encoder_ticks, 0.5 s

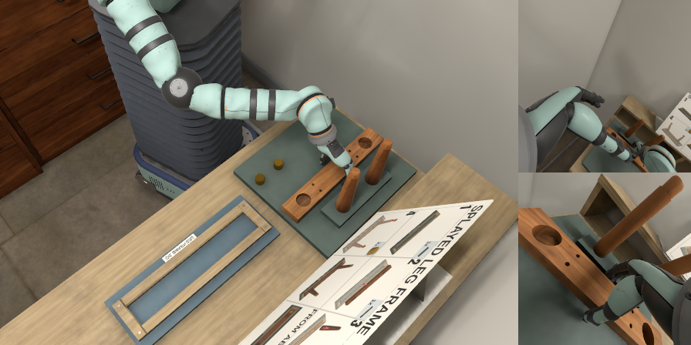R joints 50 28 -37 63 44 -76 70, 634 -220 35, -3 1 -100, 97 -25 -3, 61, tips 13 3 105, 17 76 105, 4 75 105. L joints 116 57 -104 137 51 -80 -140, 457 24 354, 48 -79 -39, -80 -57 18, 81, tips 13 10 103, 18 -89 104, 3 -89 105. Torso joints 304. Camera 769 -854 1012, -25 46 -85, 86 51 2
2616,2367,1625,2762,2545,1185,2849,61,13,3,105,17,76,105,4,75,105,3373,2696,864,3608,2626,1135,456,81,13,10,103,18,-89,104,3,-89,105,304

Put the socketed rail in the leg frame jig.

2620,2361,1622,2739,2543,1202,2839,62,13,2,105,17,76,105,3,79,106,3372,2694,864,3602,2624,1140,452,81,13,10,103,18,-89,104,3,-89,105,304
